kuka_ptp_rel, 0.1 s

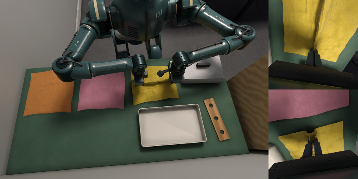R joints 99 32 -97 124 -85 84 8, 337 -79 33, 0 0 -100, -99 12 0, 8. L joints 94 37 -93 121 92 -88 -12, 360 104 31, 1 1 -100, -99 11 -1, 2. Torso joints 256. Base. Camera 653 -156 798, -34 6 -94, 20 98 -1

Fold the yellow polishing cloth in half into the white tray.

R: PTP_REL {A1 0.24, A2 0.06, A3 0.30, A4 0.00, A5 0.40, A6 0.24, A7 -0.05}
R: GRIP(6.6)
L: PTP_REL {A1 0.27, A2 -0.19, A3 0.31, A4 -0.11, A5 0.43, A6 -0.29, A7 0.09}
L: GRIP(0.3)
